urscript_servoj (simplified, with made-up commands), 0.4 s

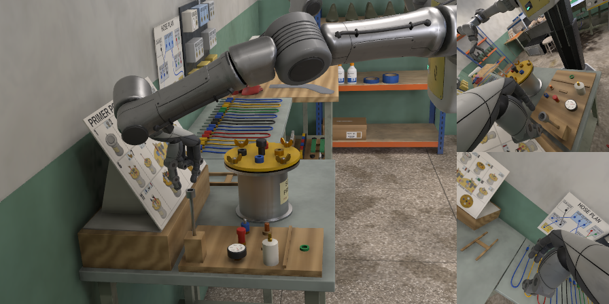R joints 70 95 -71 114 -105 52 -136, 562 -371 302, 0 0 -100, 100 1 0, 44, tips 14 20 134, 26 81 135, 7 81 136, -11 44 71. L joints 85 49 -122 40 -17 88 48, 689 327 208, 0 1 -100, 51 86 1, 18, tips 15 -27 134, 16 -74 135, 7 -47 80, -11 -43 71. Torso joints 811. Base. Camera 365 1463 687, 18 -92 -34, -98 -17 -6
right: servoj([1.2303, 1.6604, -1.2345, 1.9889, -1.8291, 0.9101, -2.3735])
right: rq_move(146)
right: set_thumb([0.014, 0.020, 0.134])
right: set_index([0.026, 0.081, 0.135])
right: set_middle([0.007, 0.081, 0.136])
right: set_ring([-0.011, 0.044, 0.071])
left: servoj([1.4798, 0.8574, -2.1260, 0.6948, -0.2934, 1.5410, 0.8360])
left: rq_move(211)
left: set_thumb([0.015, -0.027, 0.134])
left: set_index([0.016, -0.074, 0.135])
left: set_middle([0.007, -0.047, 0.080])
left: set_ring([-0.011, -0.043, 0.071])
set_torso([0.811])
set_base([0.000, 0.000, 0.0000])

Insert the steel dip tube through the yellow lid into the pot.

right: servoj([1.2300, 1.6601, -1.2347, 1.9879, -1.8288, 0.9096, -2.3743])
right: rq_move(145)
right: set_thumb([0.014, 0.021, 0.134])
left: servoj([1.4567, 0.8861, -2.1130, 0.7508, -0.2995, 1.4862, 0.8417])
left: set_thumb([0.014, -0.026, 0.134])
left: set_ring([-0.011, -0.043, 0.072])
set_base([0.000, 0.000, -0.0002])
